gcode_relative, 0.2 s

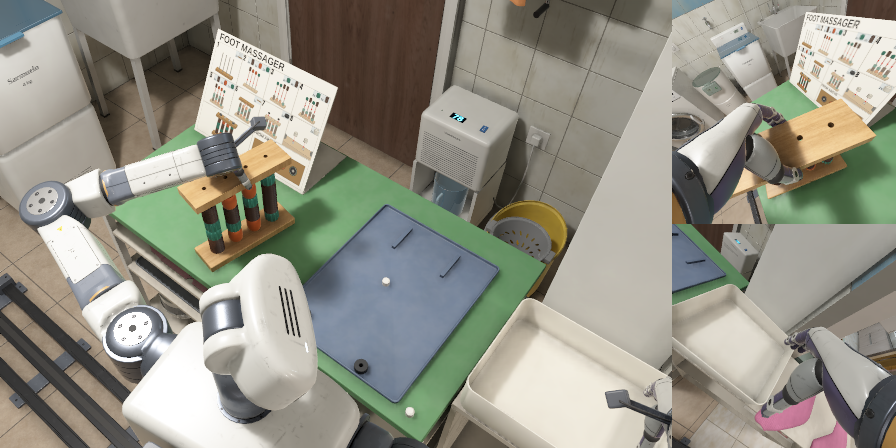R 355 -518 272, 0 0 -100, 100 0 0, 96, tips 15 -12 123, 21 106 124, 4 106 125, -13 107 122, -28 104 102. L 539 384 229, 31 -13 -94, -38 -93 0, 74, tips 15 -3 125, 23 -92 126, 7 -92 125, -10 -43 56, -22 -42 51. Base. Camera -203 -269 1186, 57 31 -76, 48 -88 0

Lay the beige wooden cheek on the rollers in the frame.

T2 G91 G1 X0.5 Y-0.1 Z-8.8 A0.0 B0.0 C0.0 S59.7
